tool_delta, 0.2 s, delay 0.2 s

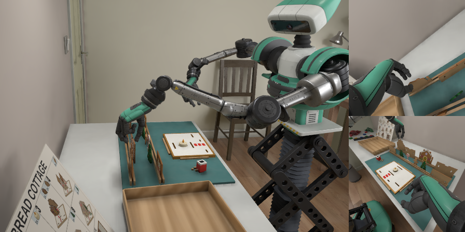R 124 428 1474, 41 82 -39, -77 9 -63, 8, tips 15 30 124, 15 63 125, 7 43 74, -10 40 66, -21 39 60. L -127 420 990, 0 100 1, 98 0 18, 19, tips 15 -29 125, 24 -64 126, 6 -64 125, -10 -40 66, -21 -39 59. Base. Camera 1387, 1 32 95, 100 -5 0

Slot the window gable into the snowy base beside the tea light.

R500500500500500500501t500500500i500500500m500500500r500500501l500500500 L496501519501499500501t500500500i500500500m500500500r500500500l500500500 B500500500
